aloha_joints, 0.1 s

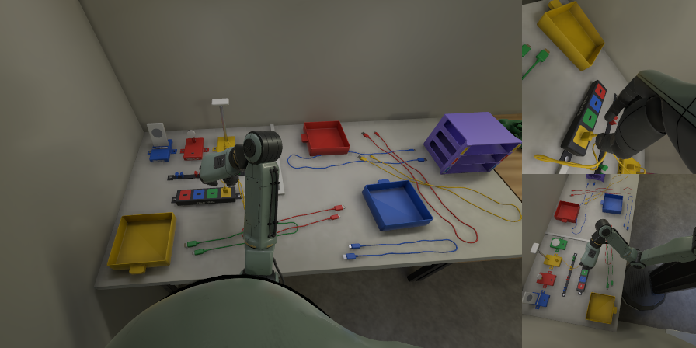R joints 20 19 122 43 -115 -70, 567 -39 113, 33 -10 -94, 31 95 1, 12, tips 20 34 149, 20 79 150, 8 52 90, -13 49 80. Torso joints 546. Base. Head -17 51. Camera 102 -22 720, 60 -18 -78, -29 -96 0
[0.342, 0.337, 2.134, 0.746, -2.001, -1.225, 0.11, 0.020, 0.034, 0.149, 0.020, 0.079, 0.150, 0.008, 0.052, 0.090, -0.013, 0.049, 0.080, 0.546, 0.000, 0.000, 0.000, -0.298, 0.899]

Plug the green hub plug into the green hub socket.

[0.325, 0.306, 2.220, 0.702, -1.976, -1.204, 0.10, 0.020, 0.034, 0.149, 0.020, 0.078, 0.150, 0.008, 0.053, 0.090, -0.013, 0.049, 0.080, 0.547, 0.000, 0.000, 0.000, -0.295, 0.898]
